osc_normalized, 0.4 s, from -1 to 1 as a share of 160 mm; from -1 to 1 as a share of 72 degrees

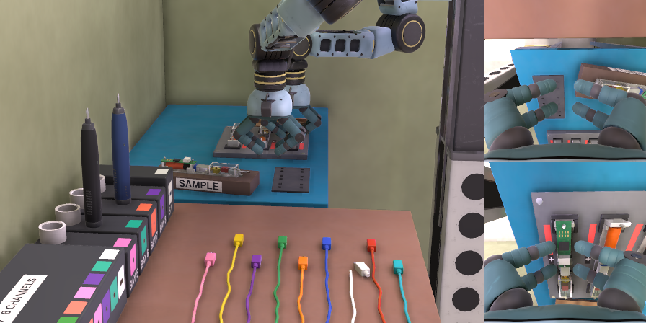R 269 -92 24, 0 -2 -100, 100 -1 0, 22, tips 18 -19 109, 19 19 109, -19 19 109, -19 -19 109. L 301 207 74, 0 0 -100, 100 -3 0, 20, tips 18 18 109, 19 -19 109, -19 -18 109, -19 18 109. Base. Camera 223 1682 526, 8 -95 -30, -100 -9 0

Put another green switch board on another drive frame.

[0.015, -0.255, 0.233, -0.006, -0.001, -0.030, 0.60, 0.000, 0.000, 0.000, 0.000, 0.000, 0.000, 0.000, 0.000, 0.000, 0.000, 0.000, 0.000, 0.000, 0.000, 0.000, 0.000, 0.000, 0.000, 0.64, 0.000, 0.000, 0.000, 0.000, 0.000, 0.000, 0.000, 0.000, 0.000, 0.000, 0.000, 0.000, 0.000, 0.000, 0.000]
